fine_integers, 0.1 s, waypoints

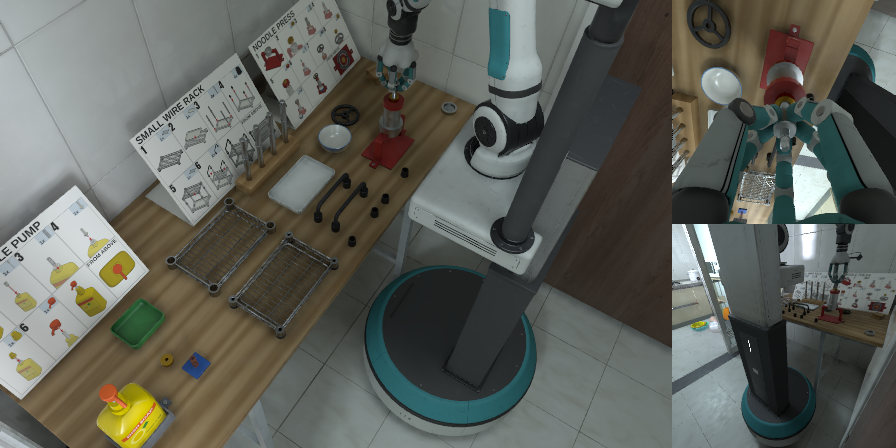R 425 -184 1022, 0 0 -100, -78 63 0, 18, tips 0 -16 147, 17 -5 147, 11 14 147, -10 14 146, -15 -5 147. Base. Camera -117 936 2093, 32 -48 -82, -83 -56 1
42472,-18430,102178,13600,-28318,43,1826,0,-1634,14656,1656,-541,14697,1069,1436,14654,-992,1398,14598,-1545,-474,14719,0,0,0

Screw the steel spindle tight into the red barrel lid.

42458,-18448,99943,14089,-28069,40,401,0,-331,13928,-251,6,13581,45,-240,13555,154,-11,13634,347,209,13525,77,39,0
